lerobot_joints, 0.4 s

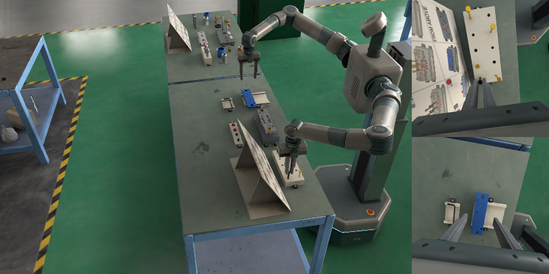R joints 117 49 -119 93 -73 81 -55, 635 -360 164, 0 0 -100, -100 -6 0, 76. L joints 107 63 -113 104 -84 80 -48, 569 423 86, 0 0 -100, -100 -4 0, 13. Torso joints 681. Base. Camera 1010 1671 1360, -3 -78 -63, -100 8 -5
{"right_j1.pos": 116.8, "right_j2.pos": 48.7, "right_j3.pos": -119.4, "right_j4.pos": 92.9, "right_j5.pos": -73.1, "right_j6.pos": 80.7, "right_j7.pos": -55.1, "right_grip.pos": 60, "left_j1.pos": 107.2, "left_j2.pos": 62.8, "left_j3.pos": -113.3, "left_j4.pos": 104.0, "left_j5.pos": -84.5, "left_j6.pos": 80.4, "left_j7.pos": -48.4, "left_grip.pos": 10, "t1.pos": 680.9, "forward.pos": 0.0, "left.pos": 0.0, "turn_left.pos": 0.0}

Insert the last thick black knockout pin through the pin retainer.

{"right_j1.pos": 116.8, "right_j2.pos": 48.7, "right_j3.pos": -119.4, "right_j4.pos": 92.9, "right_j5.pos": -73.1, "right_j6.pos": 80.7, "right_j7.pos": -55.1, "right_grip.pos": 60, "left_j1.pos": 109.2, "left_j2.pos": 62.9, "left_j3.pos": -112.2, "left_j4.pos": 104.0, "left_j5.pos": -83.0, "left_j6.pos": 83.0, "left_j7.pos": -48.6, "left_grip.pos": 0, "t1.pos": 681.0, "forward.pos": 0.0, "left.pos": -0.1, "turn_left.pos": 0.0}
